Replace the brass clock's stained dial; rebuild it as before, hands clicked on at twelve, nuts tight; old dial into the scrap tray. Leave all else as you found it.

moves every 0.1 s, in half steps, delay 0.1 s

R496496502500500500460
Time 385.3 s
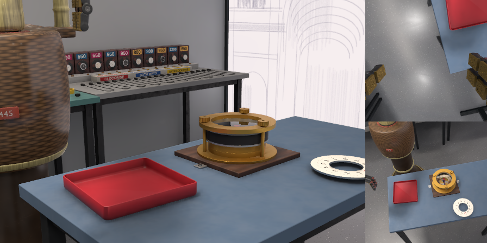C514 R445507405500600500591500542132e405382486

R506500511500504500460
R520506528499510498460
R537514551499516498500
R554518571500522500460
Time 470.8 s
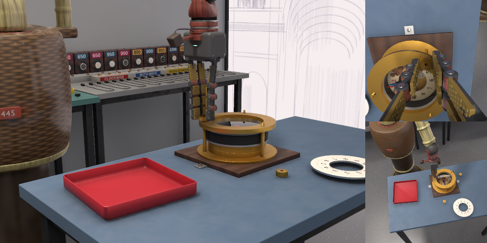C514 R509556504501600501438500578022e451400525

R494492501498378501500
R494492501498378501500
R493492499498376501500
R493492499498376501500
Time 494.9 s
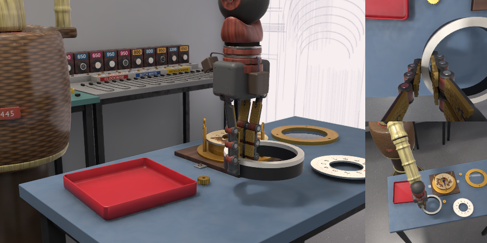C514 R521568439499600501577500564015e455430490

R498546501
R496524505
R499510503
R498506501
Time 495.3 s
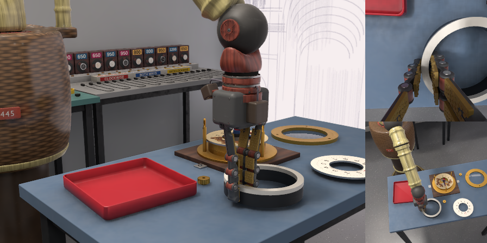C514 R521578438500600500577500564015e457439488

R498502501
hold
hold
R496496502500500500512
R496496502
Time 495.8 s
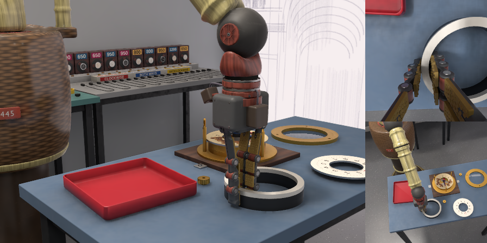C514 R521579438500600500577500564015e457440488

Re509508495
hold
hold
hold
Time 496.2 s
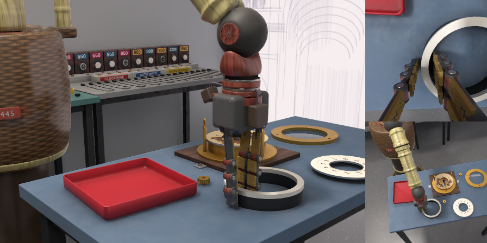C514 R521579438500600500577500564027e457440488

hold
hold
R496484502
R496472502
R498458501
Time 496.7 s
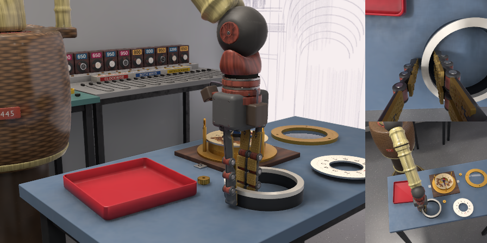C514 R521578438500600500577500564027e457439488

R497452504
R499442519
R499438539
R503438564
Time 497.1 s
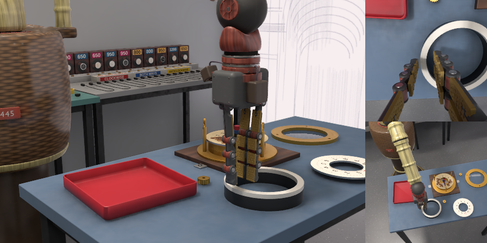C514 R521569440500600500577500564027e456431490

R505446586
R507450596
R508450598
R505452597
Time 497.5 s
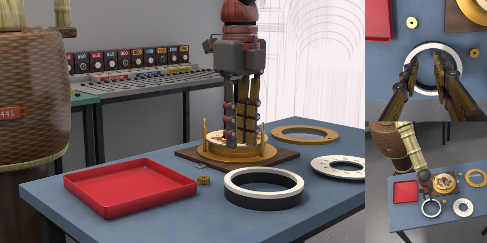C514 R523558456500600499577500564027e456418500

R506458599
R505472602
R507486605
R508494607
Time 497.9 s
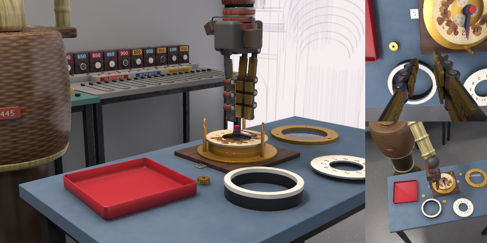C514 R525550480500600499577500564027e455407512

R506498608
R505504602
R505512593
R504524562
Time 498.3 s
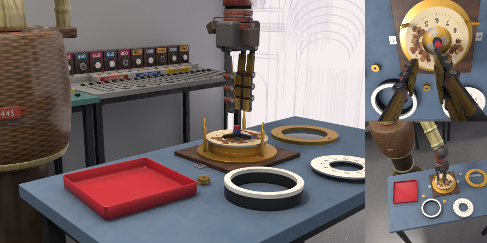C514 R527551502500600499577500564027e457404524

R500532530
R497522506
hold
hold
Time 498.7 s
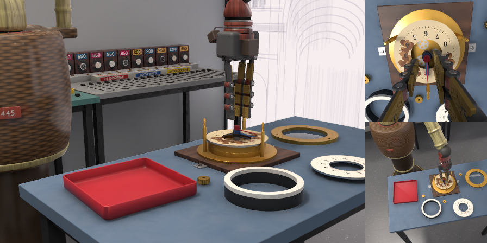C514 R528556508500600500577500564027e460407528

hold
hold
hold
R498506501
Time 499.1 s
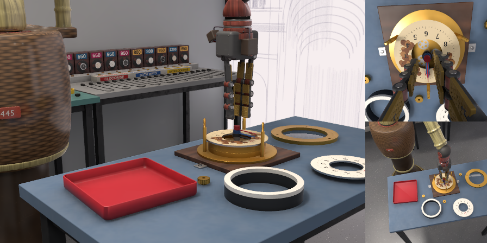C514 R528556508500600500577500564027e460407528

R498516501
R498524501
R499526503499500498473
R499520503
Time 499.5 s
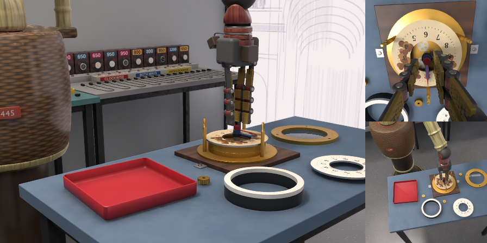C514 R528560508500600500577500564027e461410527

R496510502
R496500500
hold
hold
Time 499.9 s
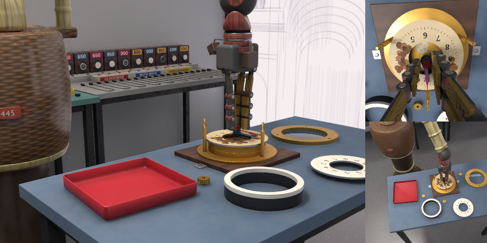C514 R528563508500600500577500564016e462412527

hold
hold
hold
R498490501
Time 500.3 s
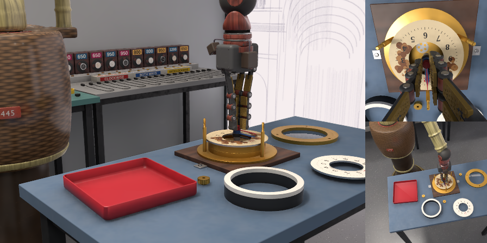C514 R528563508500600500576500564012e462412527

R498482501
R498472501
R496464502
R503452505
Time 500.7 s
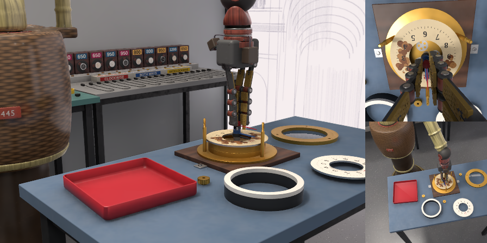C514 R528560508500600500577500564011e461410527

R518440508
R549450519
R576472532
R592490539
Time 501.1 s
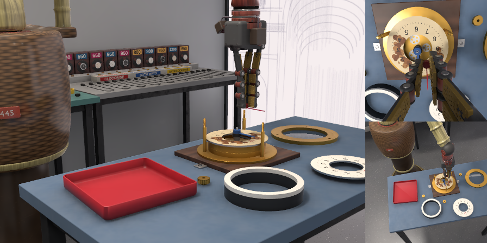C514 R535550511500600500577500564011e460406529

R596496539
R594496540
R588502537501500497500
R568530529
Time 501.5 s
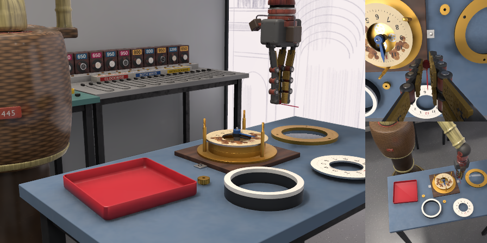C514 R556550519499600500577501564011e470417534

R545564521
R522590511
R506594503
R496584500
